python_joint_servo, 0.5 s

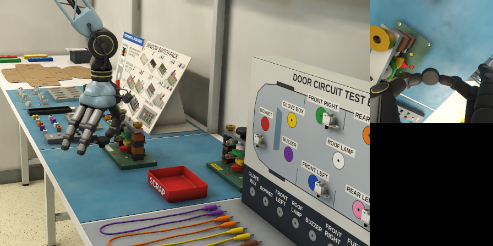R joints -41 25 -38 127 27 36 140, 555 70 78, 0 0 -100, -92 -40 0, 35, tips 0 -32 158, 30 113 166, 0 26 160, -30 112 167. Torso joints 450. Base. Camera -37 -1268 564, 52 80 -28, 84 -54 4
arm.servo_j([-0.708, 0.436, -0.663, 2.215, 0.464, 0.627, 2.435])
arm.gripper.move(0.035)
arm.move_thumb(0.000, -0.032, 0.158)
arm.move_index(0.030, 0.113, 0.166)
arm.move_middle(0.000, 0.026, 0.160)
arm.move_ring(-0.030, 0.112, 0.167)
torso.move(0.450)
base.move(0.000, 0.000, 0.000)

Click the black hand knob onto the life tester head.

arm.servo_j([-0.709, 0.440, -0.659, 1.962, 0.360, 0.862, 2.376])
arm.gripper.move(0.020)
arm.move_thumb(0.000, -0.022, 0.154)
arm.move_index(0.030, 0.107, 0.170)
arm.move_middle(0.000, 0.011, 0.154)
arm.move_ring(-0.030, 0.106, 0.170)
